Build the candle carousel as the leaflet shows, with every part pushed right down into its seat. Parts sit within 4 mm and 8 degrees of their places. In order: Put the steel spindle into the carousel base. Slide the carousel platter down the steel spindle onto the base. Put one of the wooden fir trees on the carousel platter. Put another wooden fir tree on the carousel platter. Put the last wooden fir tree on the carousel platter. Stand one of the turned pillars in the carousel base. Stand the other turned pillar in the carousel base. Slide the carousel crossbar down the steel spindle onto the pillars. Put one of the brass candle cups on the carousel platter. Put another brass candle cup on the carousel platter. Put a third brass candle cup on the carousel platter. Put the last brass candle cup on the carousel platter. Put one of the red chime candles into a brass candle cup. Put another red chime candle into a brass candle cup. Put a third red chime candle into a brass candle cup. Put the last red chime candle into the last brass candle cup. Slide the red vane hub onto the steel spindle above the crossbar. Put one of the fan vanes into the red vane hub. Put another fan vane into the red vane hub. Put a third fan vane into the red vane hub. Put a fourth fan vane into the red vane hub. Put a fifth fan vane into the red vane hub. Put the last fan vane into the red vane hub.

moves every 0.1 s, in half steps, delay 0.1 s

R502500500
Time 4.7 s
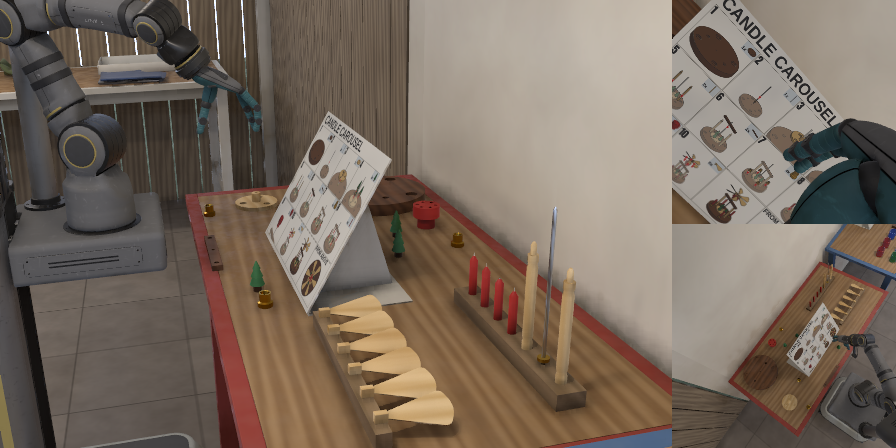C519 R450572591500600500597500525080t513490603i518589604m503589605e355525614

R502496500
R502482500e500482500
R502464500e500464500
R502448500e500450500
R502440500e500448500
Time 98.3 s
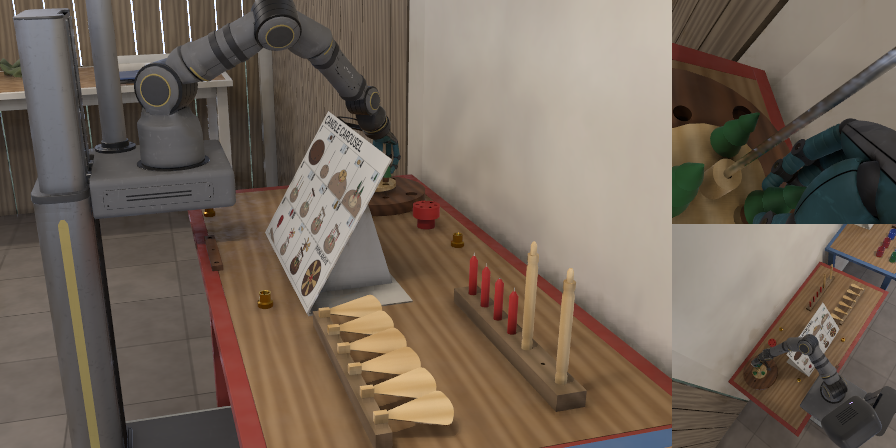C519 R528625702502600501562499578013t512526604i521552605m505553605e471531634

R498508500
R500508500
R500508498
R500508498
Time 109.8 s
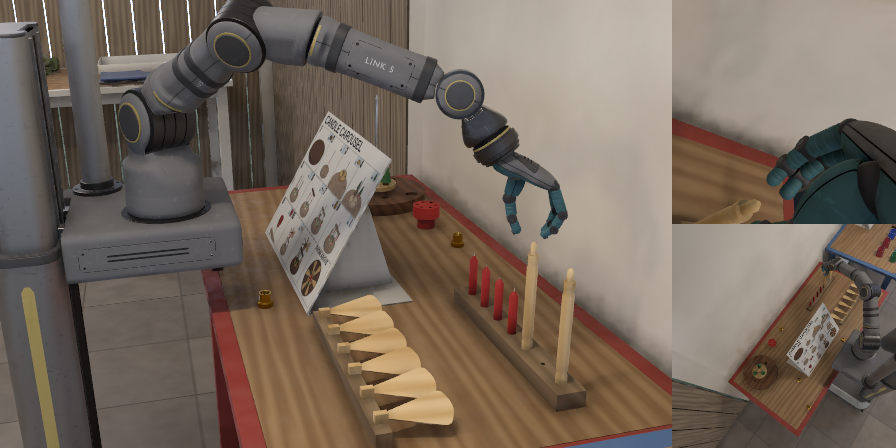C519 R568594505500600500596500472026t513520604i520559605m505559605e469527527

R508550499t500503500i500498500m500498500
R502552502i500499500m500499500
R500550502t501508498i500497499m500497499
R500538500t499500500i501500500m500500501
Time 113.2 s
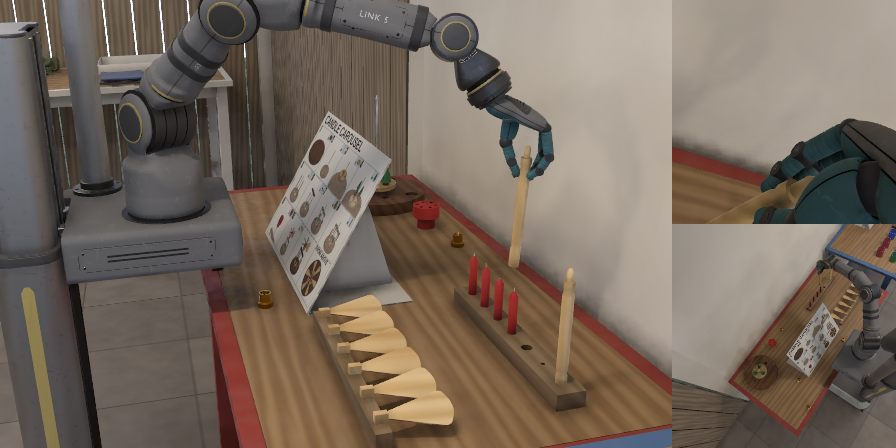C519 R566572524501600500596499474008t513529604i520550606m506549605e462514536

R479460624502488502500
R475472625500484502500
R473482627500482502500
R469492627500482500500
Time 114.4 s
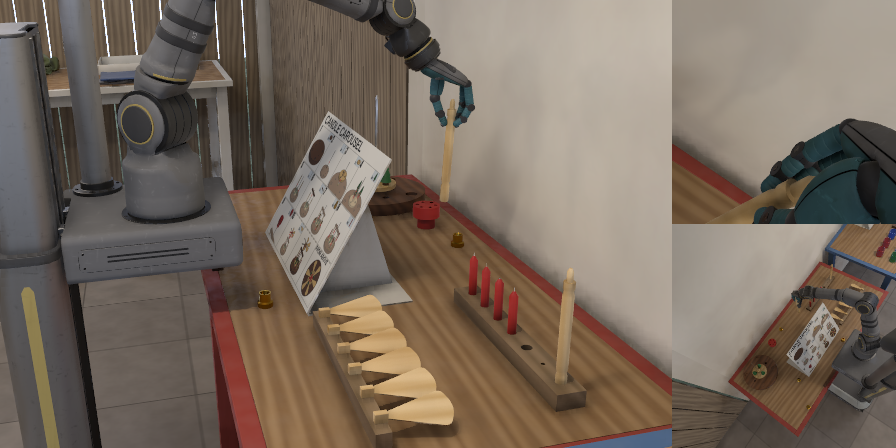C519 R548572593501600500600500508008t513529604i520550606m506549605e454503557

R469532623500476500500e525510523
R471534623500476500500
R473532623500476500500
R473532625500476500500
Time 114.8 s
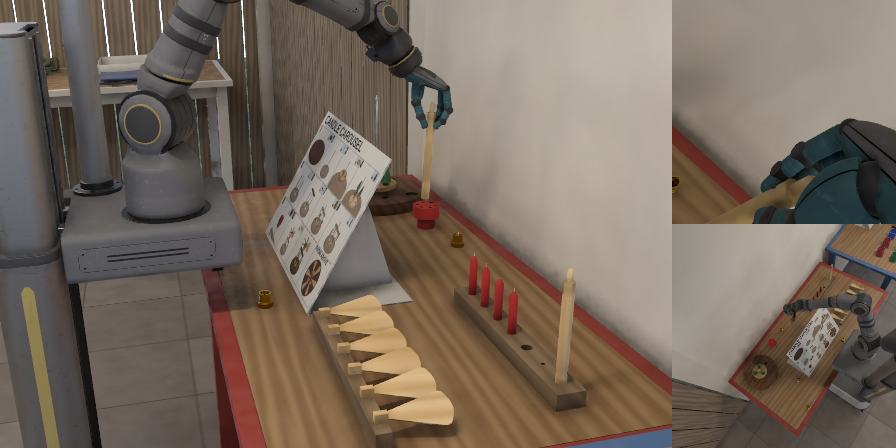C519 R543577613501600500598500521008t513529604i520550606m506549605e457504560

R473532625500476500500
R475532625502478500500
R477532622502478500500
R477532624502478500500
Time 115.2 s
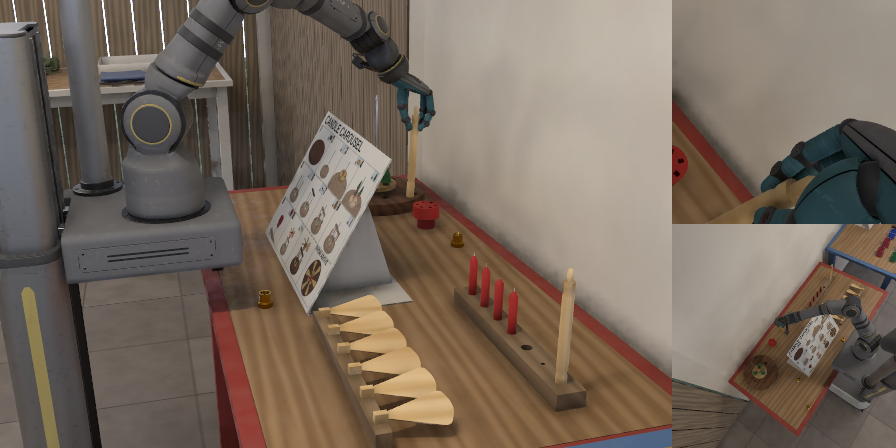C519 R537584639500600500593500537008t513529604i520550606m506549605e466511571

R477532624500480500500e540550559
R477532624500480500500
R477532624502480500500
R477532624502482500500
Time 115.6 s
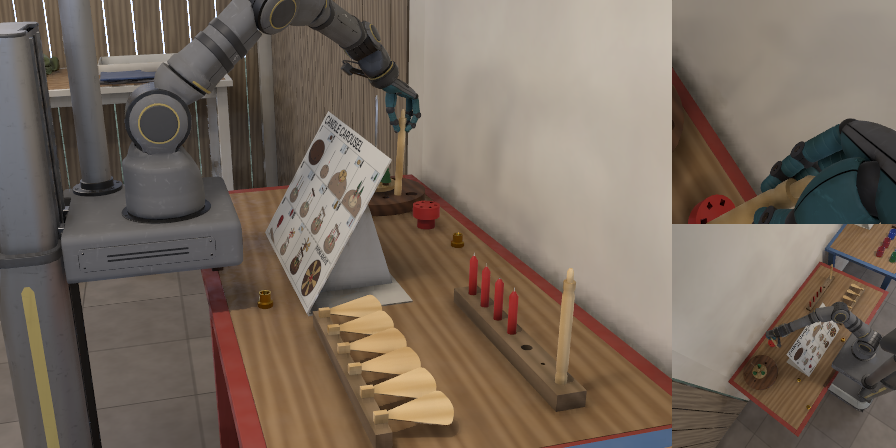C519 R533590662500600499587500549008t513529604i520550606m506549605e473521583

R479532622502484500500
R480532616502486500500
R484532603502486498500
R488526576502490498500
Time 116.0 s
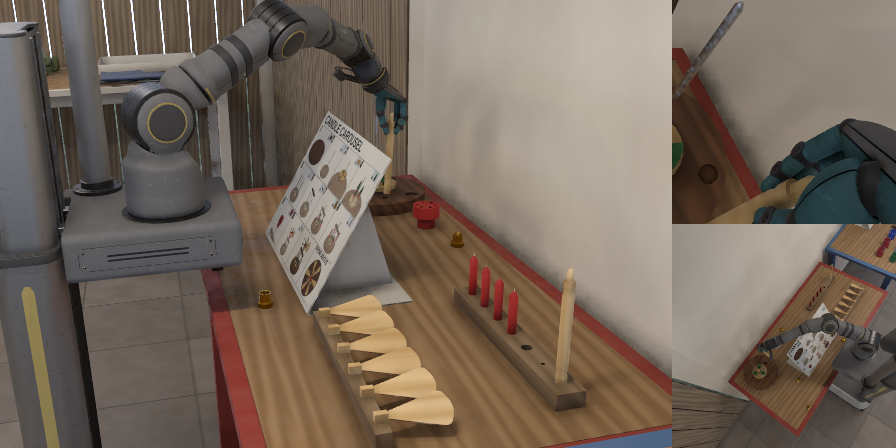C519 R529596684500600500582501557008t514529604i520550606m506549605e473535598

R493518549
R497508523502498500500
hold
hold
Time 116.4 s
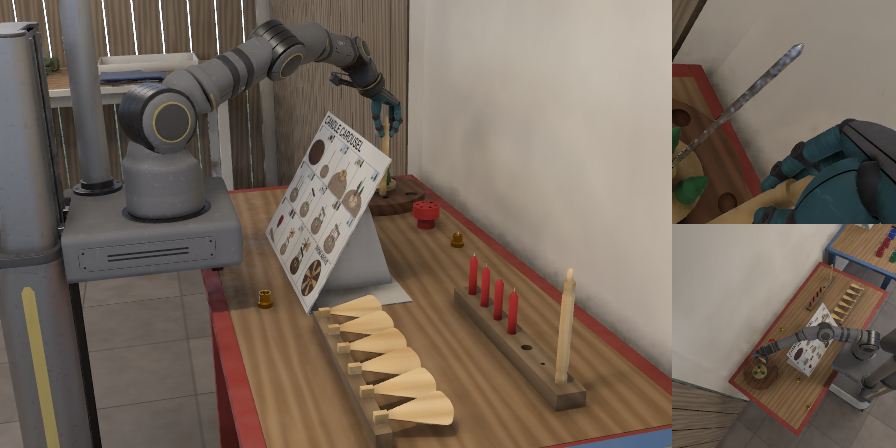C519 R527599691500600500581500559008t514529604i520550606m506549605e472541604

hold
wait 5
R501500496502500498500
R501504494503500495500
R501506492505500493500
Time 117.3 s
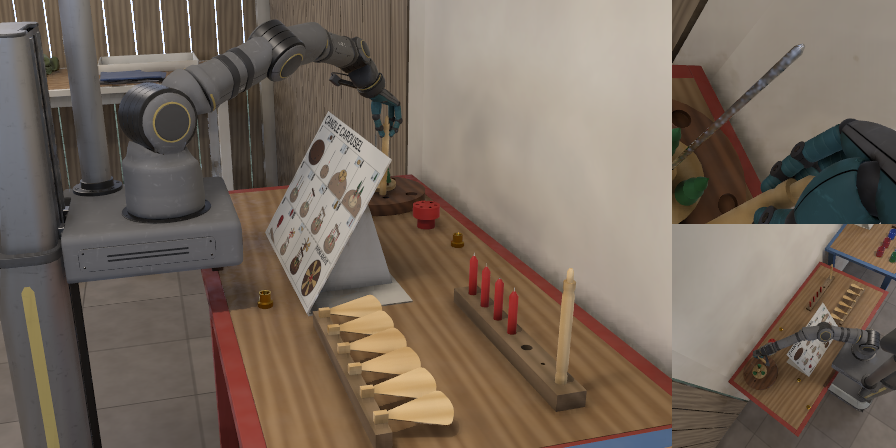C519 R527599691501600500581499559008t514529604i520550606m506549605e472540603

R501504492505500493500t500514495m499493497
hold
R501500496502500498500
hold
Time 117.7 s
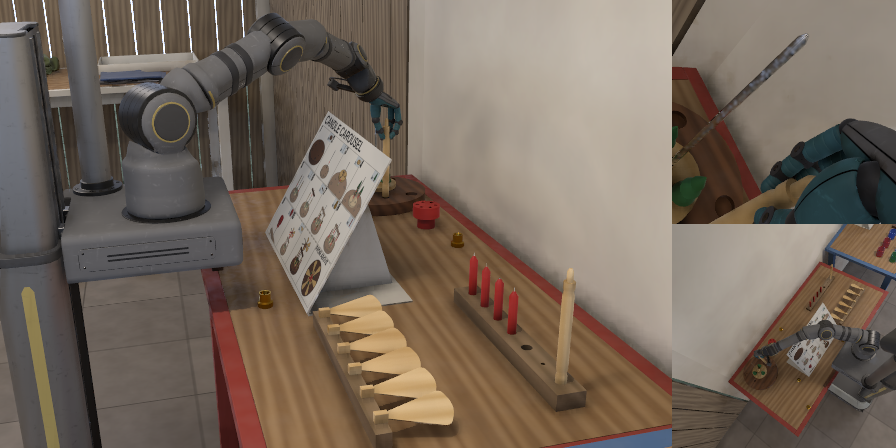C519 R528600690504600503580495559007t513529604i520550606m505549605e472538602

hold
hold
R500498502
R499498504
R499498504
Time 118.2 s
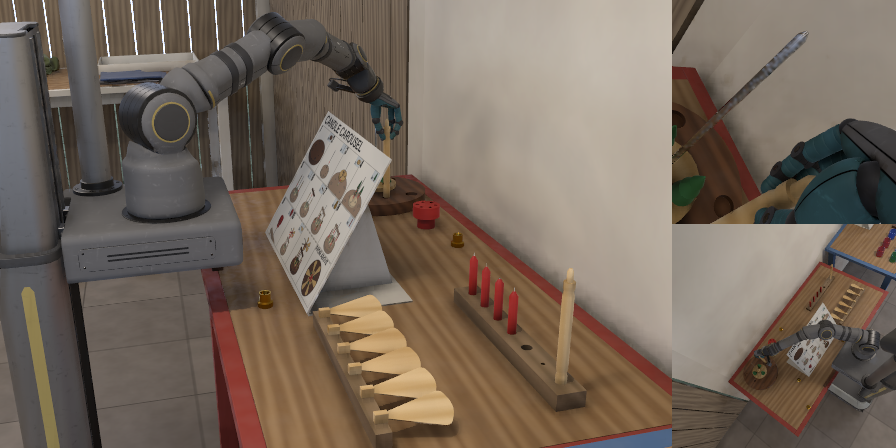C519 R528601690505600503580494559007t513529604i520550606m505549605e472538602

R499498504
hold
hold
hold
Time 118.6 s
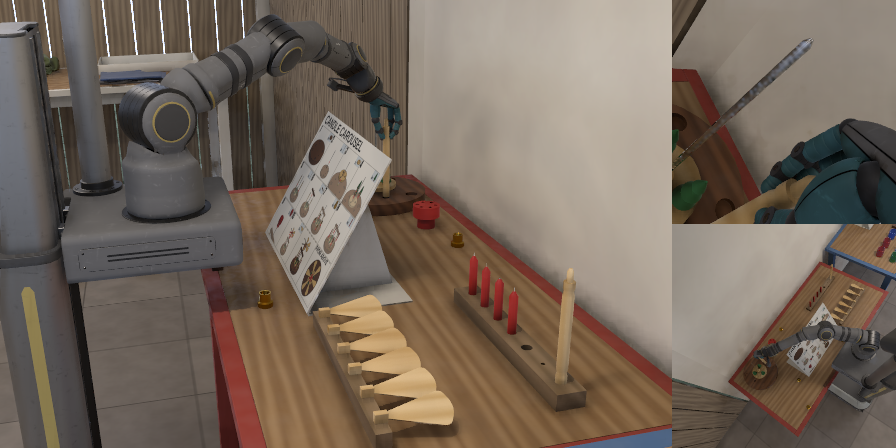C519 R527601691505600503580494559007t513529604i520550606m505549605e472539603

hold
R500500498
R500502498
R499506496
R499506496
R500506498
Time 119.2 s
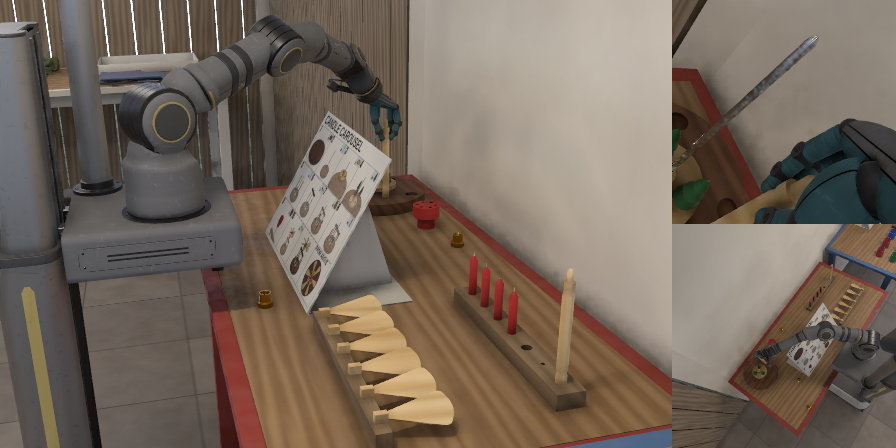C519 R527602691504600503580495559007t513529604i520550606m505549605e472539603

R502506498
R502508498502500500500
R501510496
R501510496
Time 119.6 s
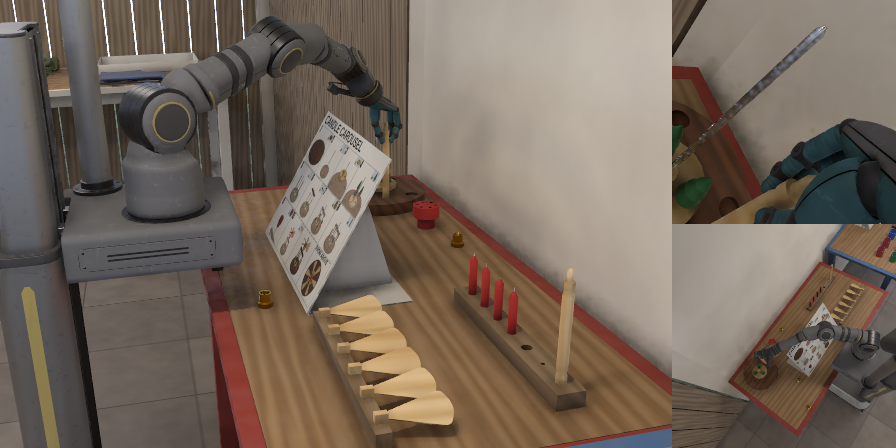C519 R527603691505600504580494559007t513529604i520550606m505549605e472539603

R501512494502500500500
R501512494
R501510494502500502500
R501508496502500502500
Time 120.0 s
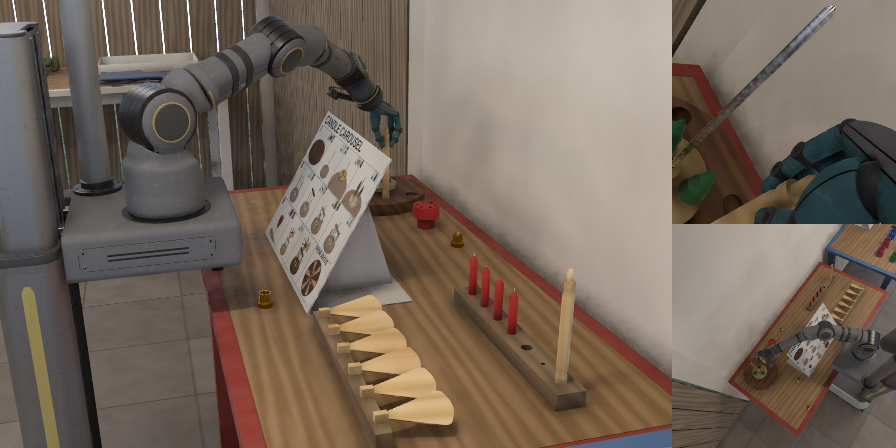C519 R528606691505600505580494559007t513529604i520550606m505549605e472539603

R500508498e507508495
R500506498
hold
R500498498i498490496
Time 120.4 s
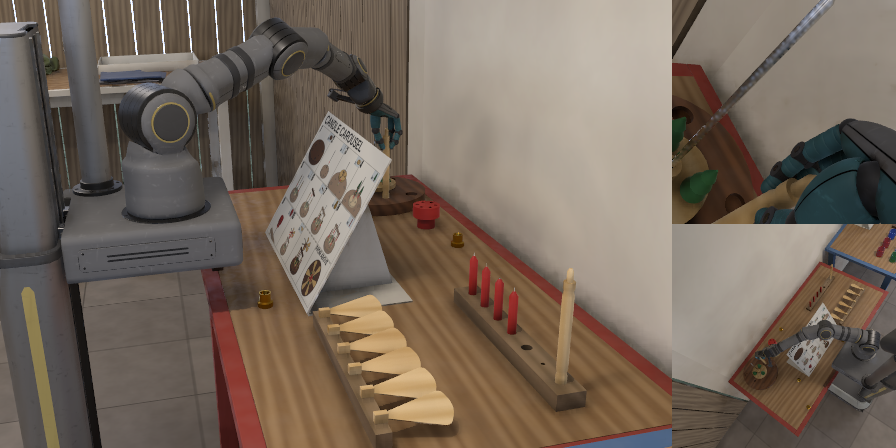C519 R527606690504600506580493559007t513529604i520550606m505549605e473540602

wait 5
R502498498t501508497i499494498m500496498
Rt500501500i500499500m500499500
Rt500499500i500501500m500501500
Rt500499500i500502500m500502500
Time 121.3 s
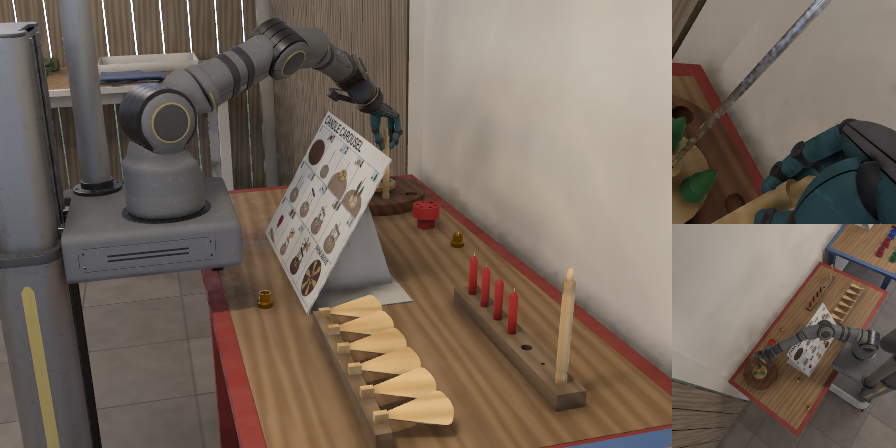C519 R528606690504600505580494559011t512527604i521551606m505550605e473540602

R500498498t500499500i500502500m500503500
Rt500498500i500503500m500503500
Rt500496500i500504500m500504500
Rt500497500
Rm500503500
hold
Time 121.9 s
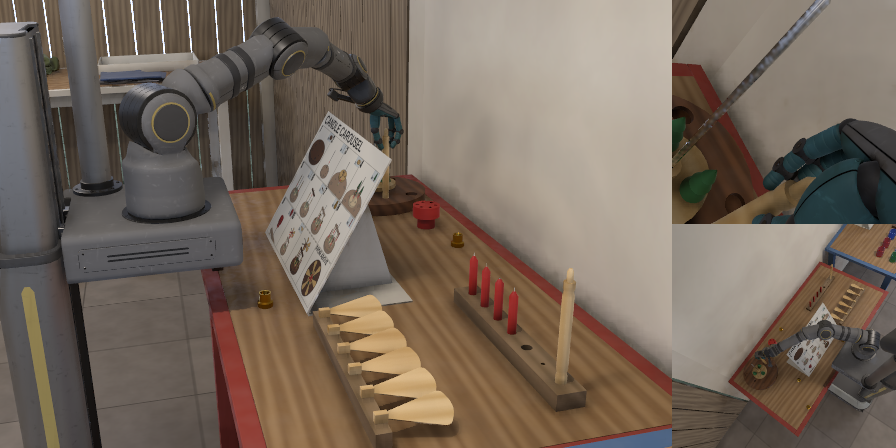C519 R527606691504600505580494559018t512524604i521555606m505554605e473540602

Rt500499500
hold
hold
Rm501500500
Ri499500500
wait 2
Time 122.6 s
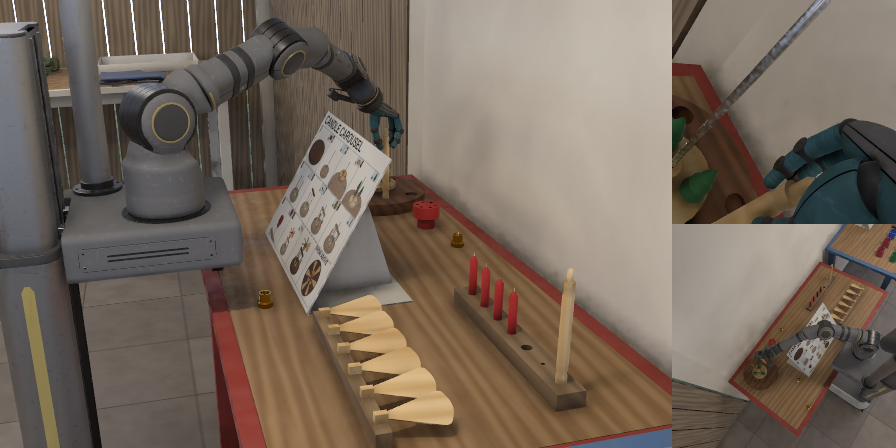C519 R527606691504600505580494559020t512523604i520556606m506556605e473540602

R502486498t500497500i500503500m500503500
R502472498
R502452498
R500440498
R500436498
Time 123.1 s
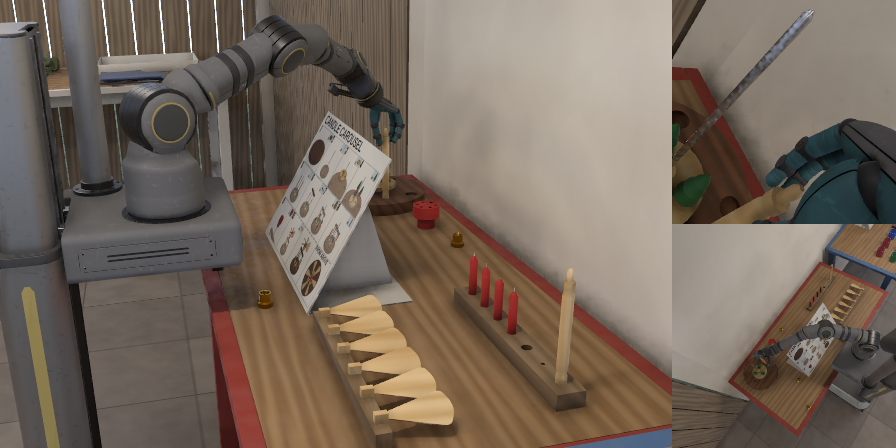C519 R528601691504600505580493559025t512520604i520559606m506559605e473537601

R499442496
R504456485
R506468471
R510478444
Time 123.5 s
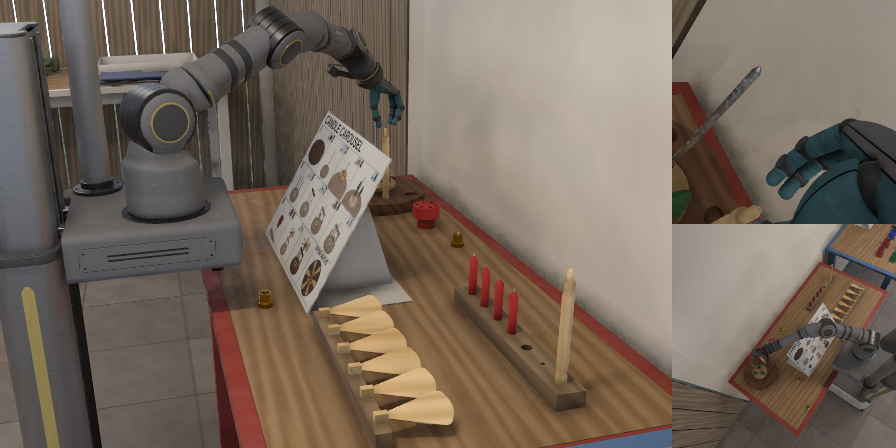C519 R528591689504600505580493559026t512520604i520559606m506559605e472533598

R513484419
R518488397
R522490384
R523490378
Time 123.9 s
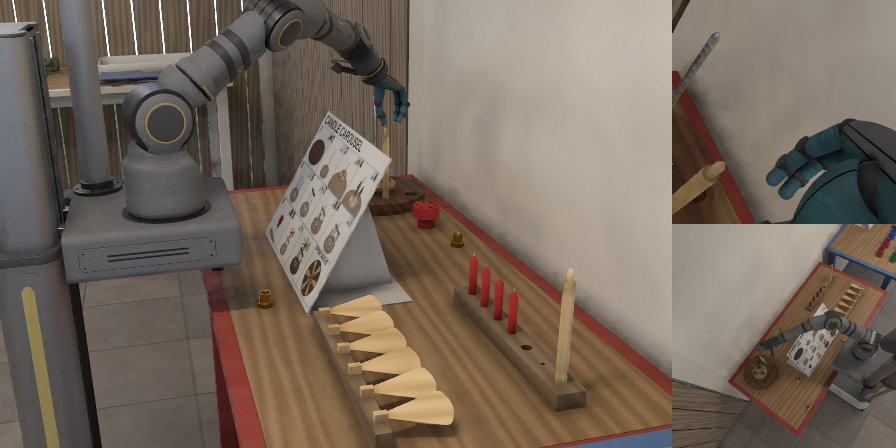C519 R530588675505600506580493559026t512520604i520559606m506559605e472522585

R521492376
R521492376
R521492378e485468419
R523492386498504500500e486476427
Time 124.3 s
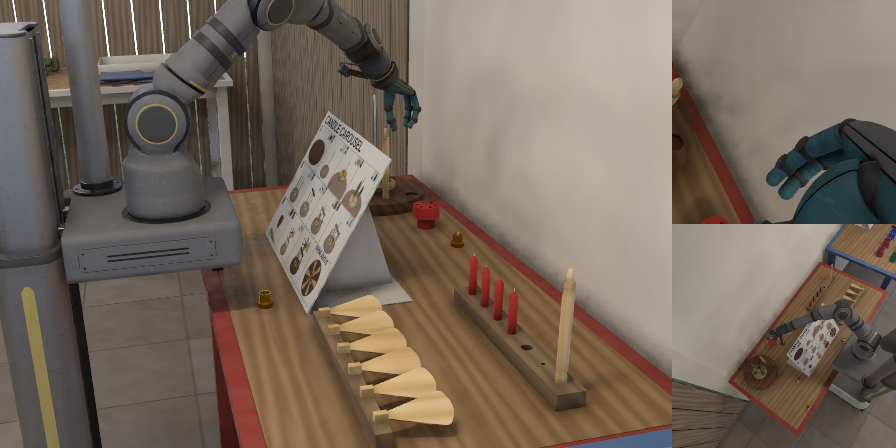C519 R535587652505600506580493559026t512520604i520559606m506559605e469514571

R518494399498506502500e486480439
R514496423498506502500e486486459
R509498448e490492473
R505498475e494498487
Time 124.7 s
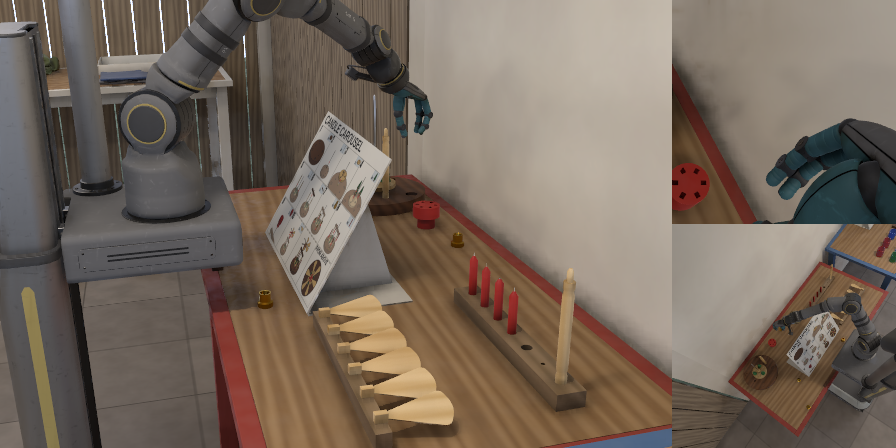C519 R538586635504600505582494557026t512520604i520559606m506559605e467511562

R503500490e499500494
hold
hold
hold
hold
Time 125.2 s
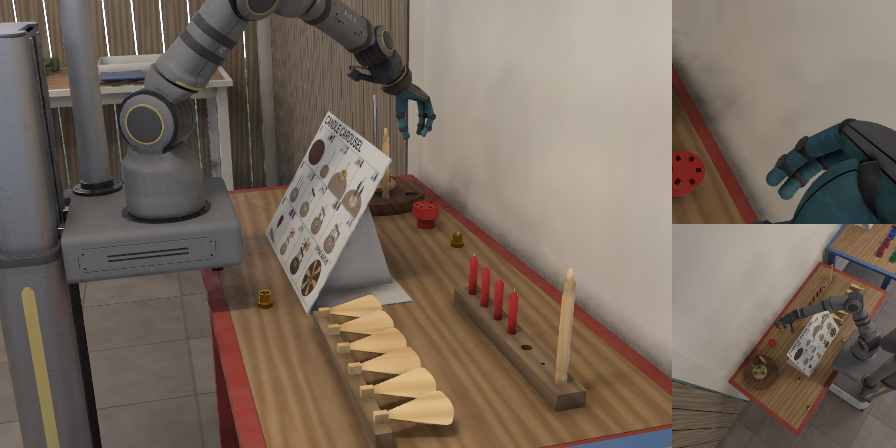C519 R538586633504600505582494556026t512520604i520559606m506559605e467511561

hold
hold
R500500500
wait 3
B500499500
B500493500
B500481500
B500467500
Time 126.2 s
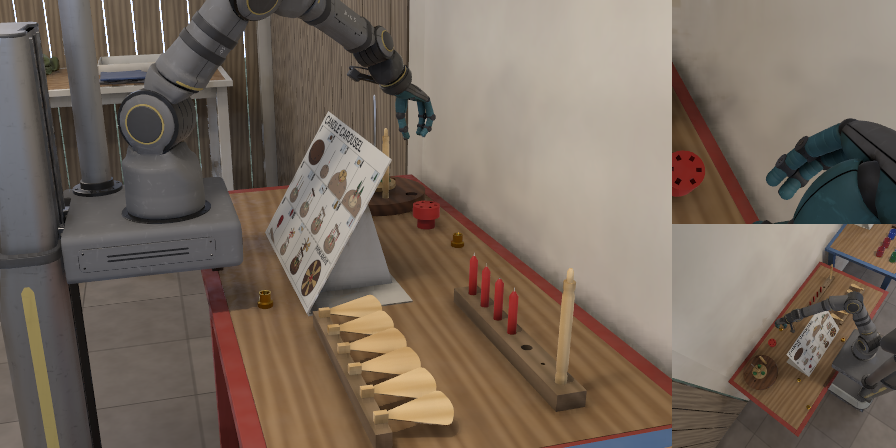C519 R538586632504600504582494556026t512520604i520559606m506559605e468511558

B500455500
B499445500
B499439499
B500436499
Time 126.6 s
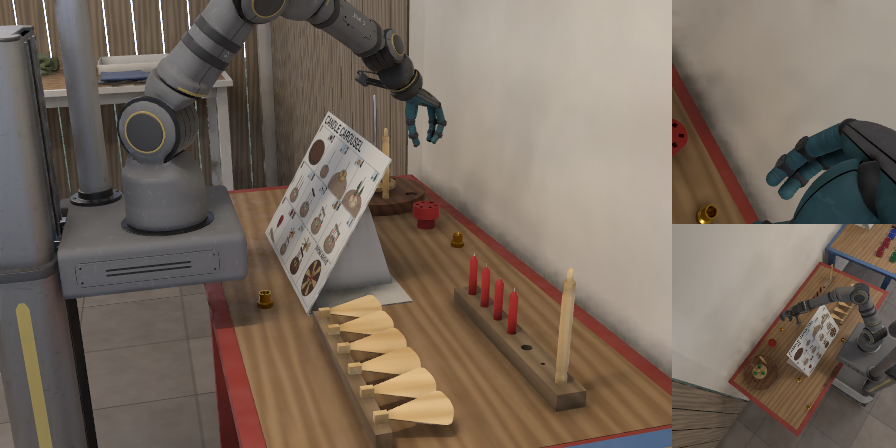C519 R543586612504600504582494556026t512520604i520559606m506559605e472511537

B500437500
B500440500
B499448500
B499458500
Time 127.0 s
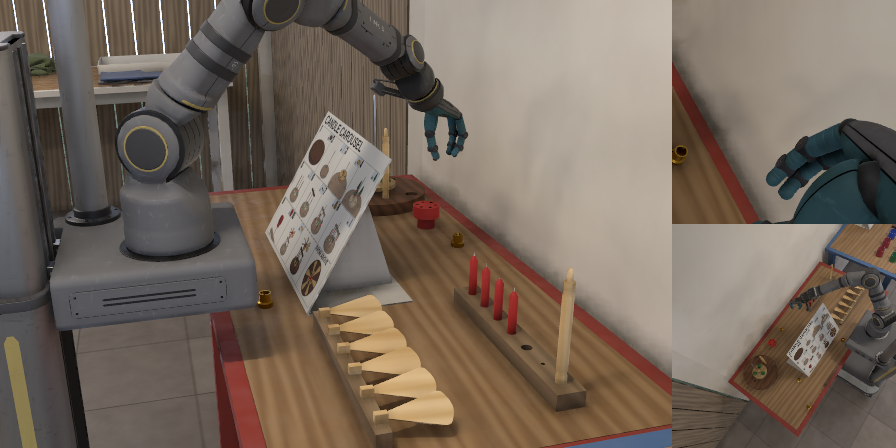C519 R549586589504600505582494556026t512520604i520559606m506559605e477511518

R501500504 B500470500
B500484500
hold
hold
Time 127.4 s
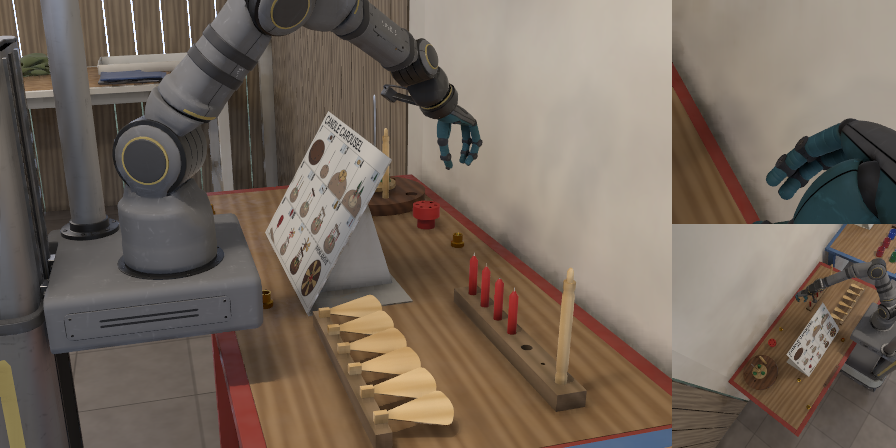C519 R552586576504600505582494556026t512520604i520559606m506559605e480511505

hold
hold
hold
hold
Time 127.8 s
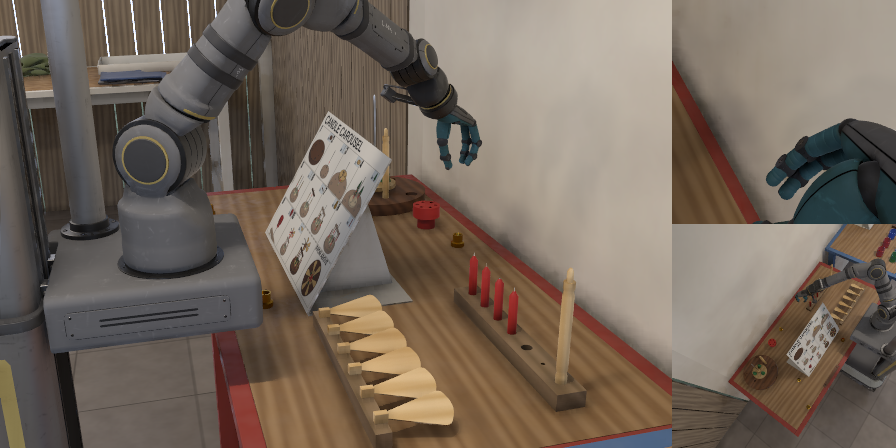C519 R552586577504600505582494556026t512520604i520559606m506559605e480511505

R502500498
R504498485500502500500
R508498469
R514496440500506500500
R520498412498510502500
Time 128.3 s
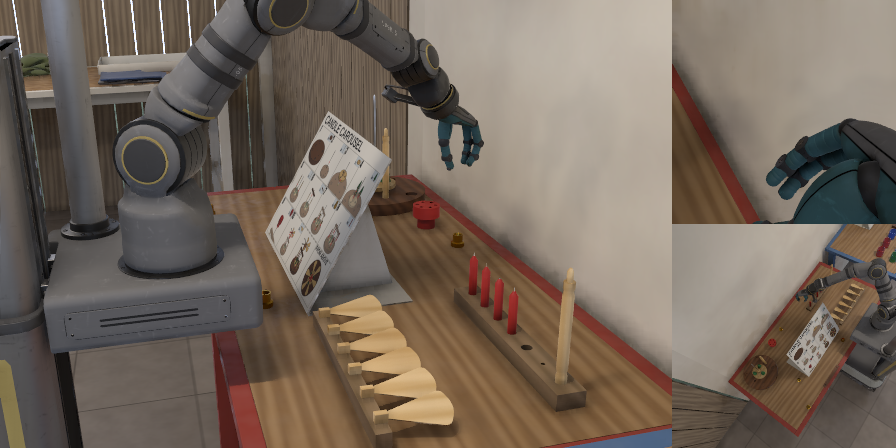C519 R552586574504600505583494556026t512520604i520559606m506559605e479510502

R525498389498514502500
R527498377498514502500
R528500371498516502500
R528500371498516502500e484504442
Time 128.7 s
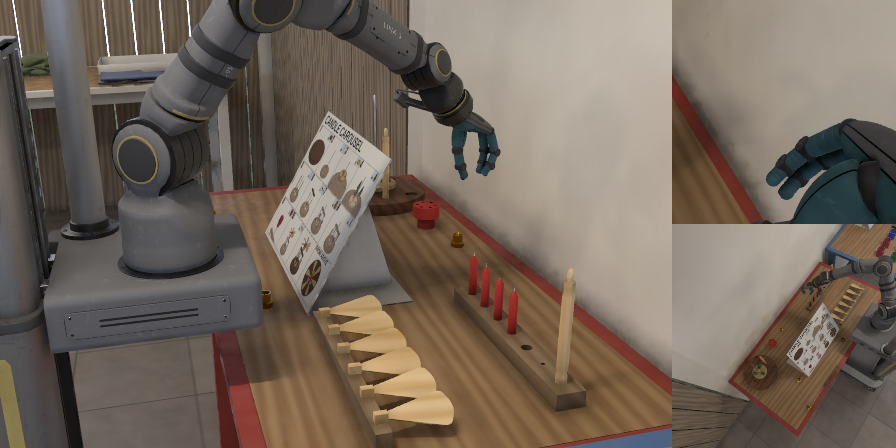C519 R557586554503600503587495549026t512520604i520559606m506559605e476509493

R526502371496516503500e486508443
R526502371496516503500
R528502371496518503500
R529504373498518502500
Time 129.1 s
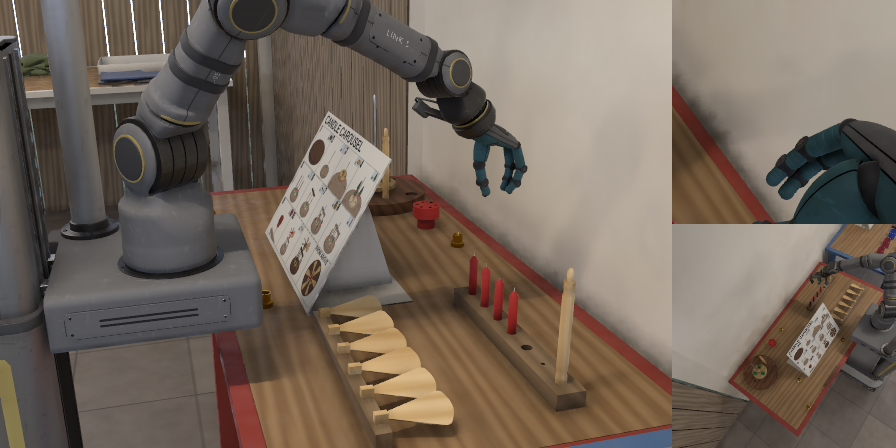C519 R562586530502600502592497539026t512520604i520559606m506559605e473510483

R528504371498516502500
R526506371498514502500
R528504371498512502500
R527506373498512502500e501538447
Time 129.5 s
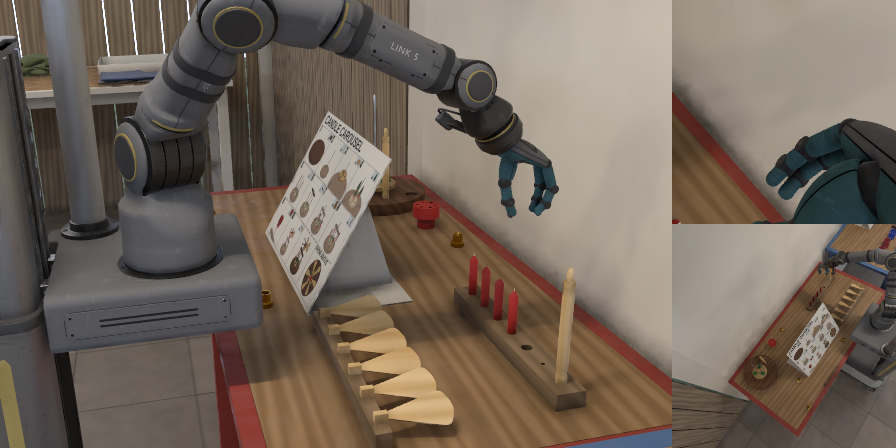C519 R567587506501600501595499530026t512520604i520559606m506559605e472515474

R526508379
R523510390
R519510419500502500500
R513508448
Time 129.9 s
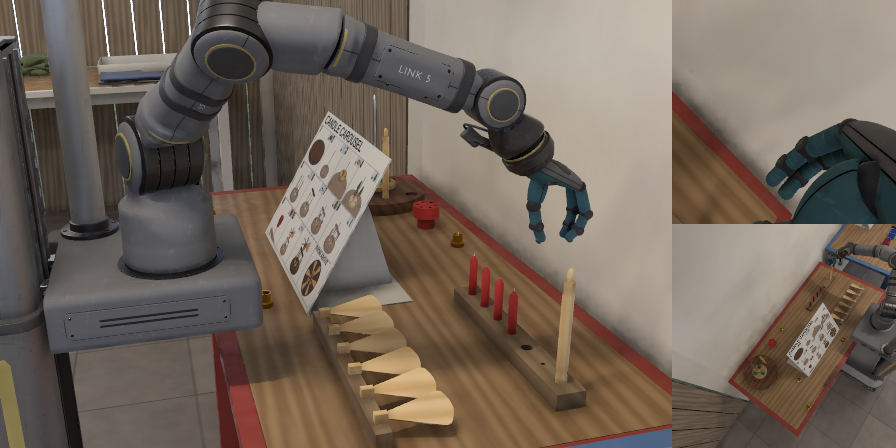C519 R572589485500600500597500526026t512520604i520559606m506559605e472522465

R507504475
hold
R500500498
hold
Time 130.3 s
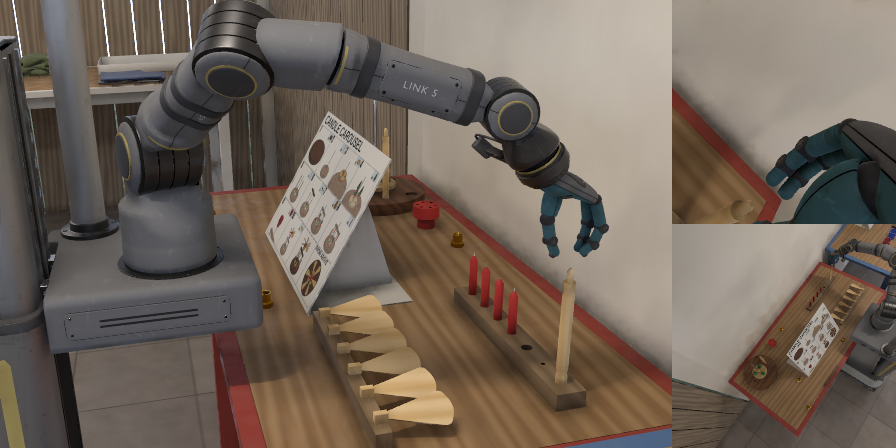C519 R573590480500600500597500525026t512520604i520559606m506559605e473524464

hold
R504504501
R506512503
R511526507
R511536507500502500500
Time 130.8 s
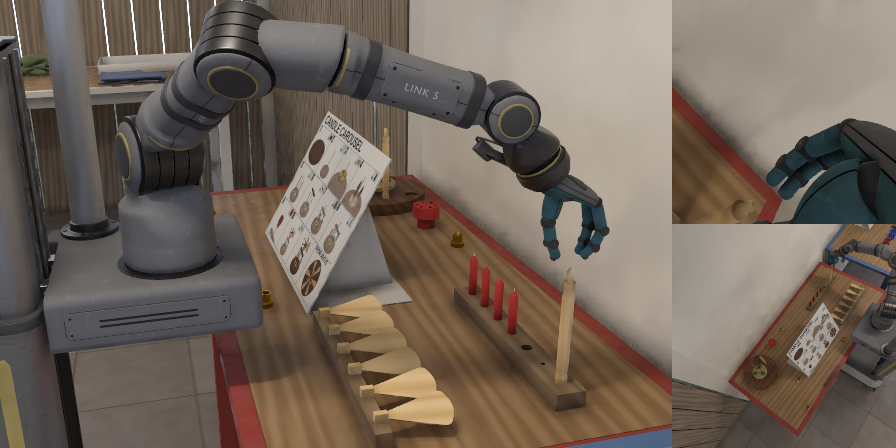C519 R574592480500600500597500525026t512520604i520559606m506559605e474525464

R509546505
R505550503t501503500i500497500m500497500
R500552502t501504499i500497499m500498499
R500550500t501502500i500497500m500498500
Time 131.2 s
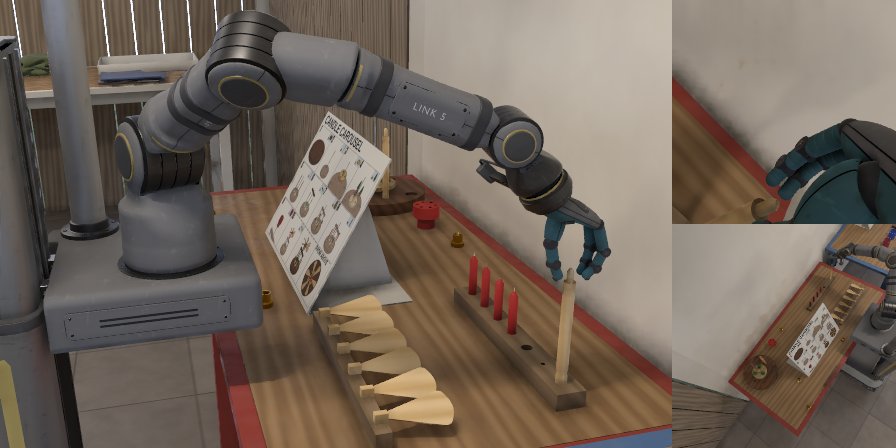C519 R575601481500600500597500524022t513522604i520557605m506557605e477528464

R500538500t500504499i500497499m500498499
R500526500t501509498i499495499m499496499
R500512500t500500501i500499500m500499500
Rt500504500i500498500m500498500
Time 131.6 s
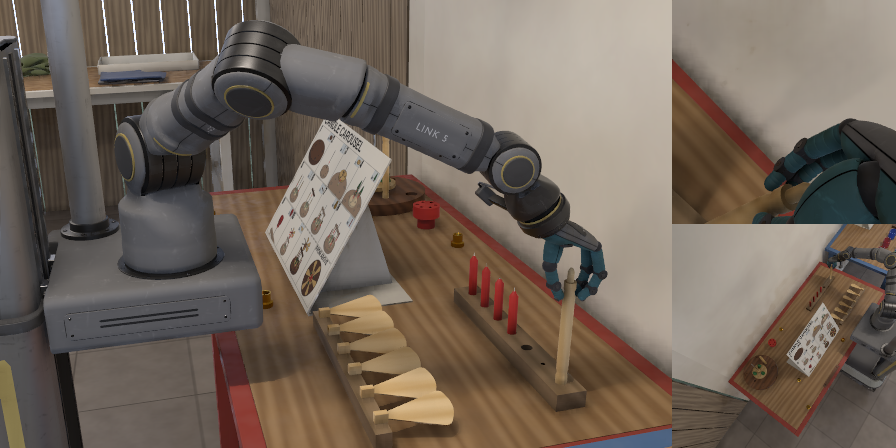C519 R575606481500600500597500524013t513528603i519553605m505554604e478530464

Rt499495502i501503501m500502501
R500500500t500500501i500499501m500499501
Rt500503501i500496501m500496501
Rt500505500i500495500
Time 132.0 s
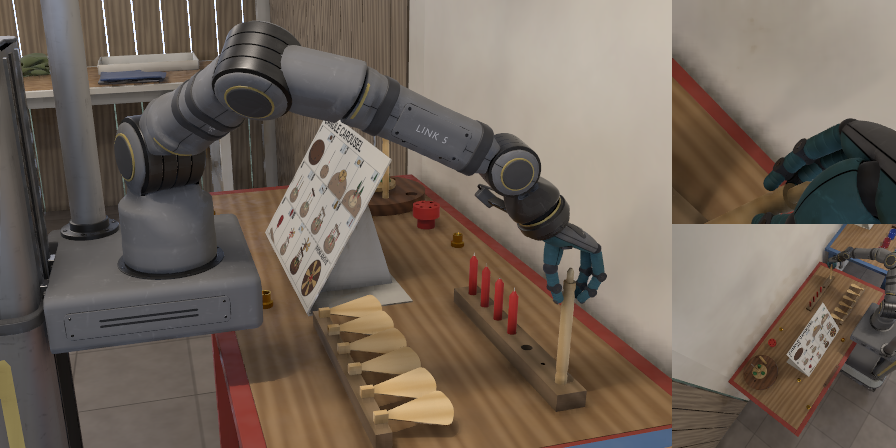C519 R575606481500600500597500524016t513525605i520554606m505555605e478530464

Rt500506500i500493500m500494500
Rt500502499i500497499m500498499
Rt501508497i499495498m500497498
Rt501515495i498494497m500494497
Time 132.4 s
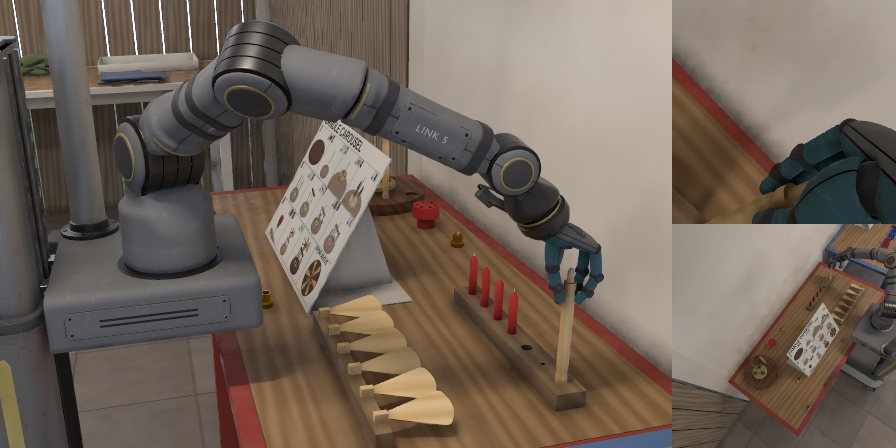C519 R575606481500600500597500524010t513527605i520550606m505551605e478530464

Rt502519493i498492497m499492496
hold
hold
R500488500t502514495m500493497
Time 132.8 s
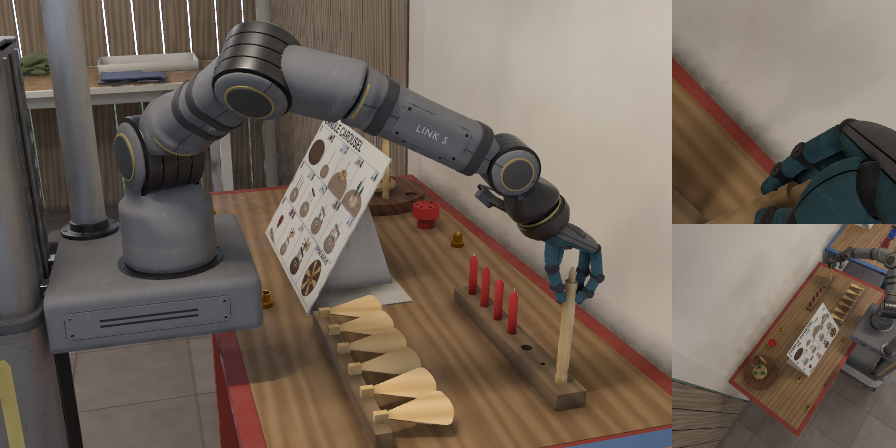C519 R575607481500600500597500524008t513530604i520550605m505551605e478530464

R500476500t501511497i499494498m500494498
R498462502
R497456508
R491454525t501512496
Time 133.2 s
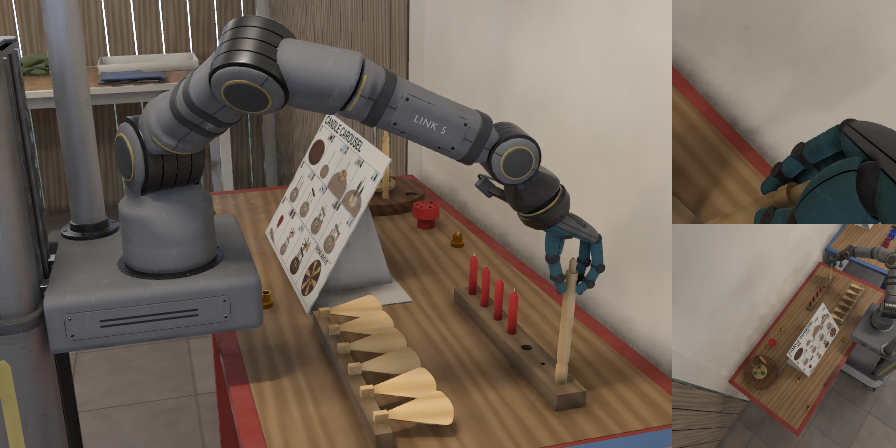C519 R575601481500600500597500524008t513529605i520550605m505551605e477527465

R486454544e484466516
R477448568
R471440583
R467436594t502513495i499493498m500494497
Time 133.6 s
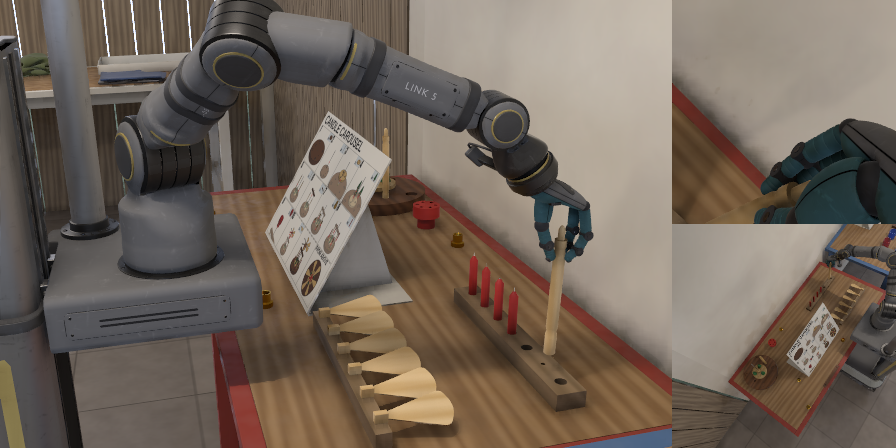C519 R571592492500600500597500524008t513529605i520550605m505551605e473519470

R465436596t502515494i499492497m500493496
R463438598t502516494i498491497m500492496
R463438598
R465438598
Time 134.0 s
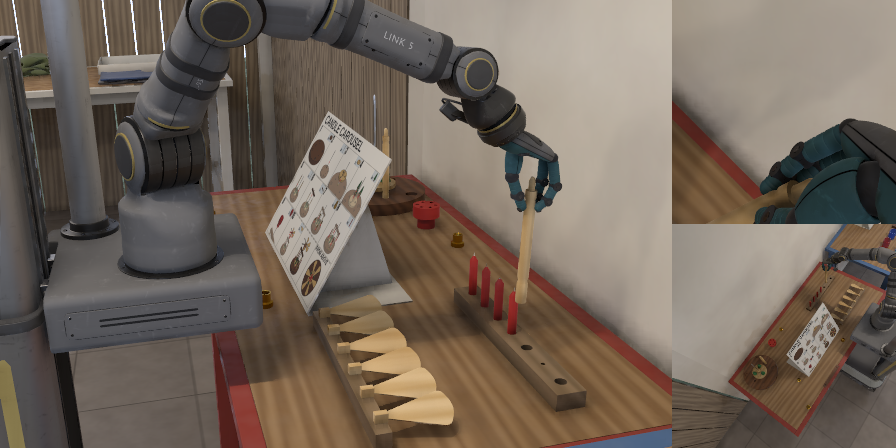C519 R564580510500600500597500524007t513530604i520549606m505551605e468509480

R467438596e472468548
R468442589e474474544
R471450579e477480538
R478464558
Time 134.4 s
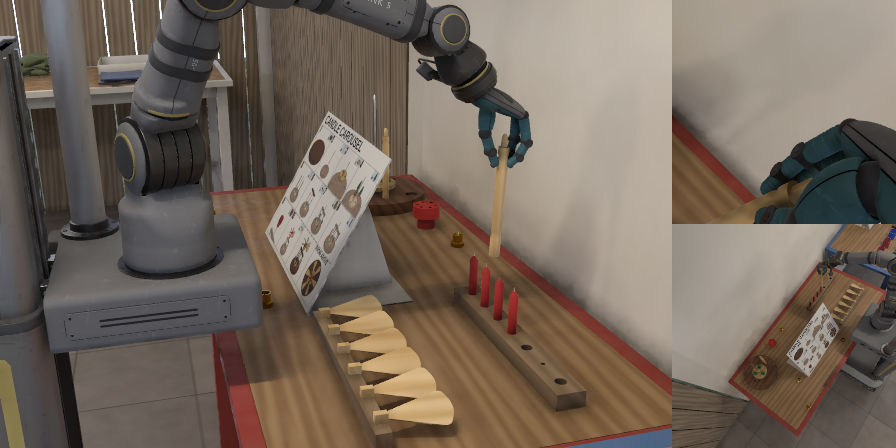C519 R558569526500600500597500524007t513530604i520550606m505551605e463503489

R487476538t501511497i499493498m500494498
R495488519
hold
Rt501512496
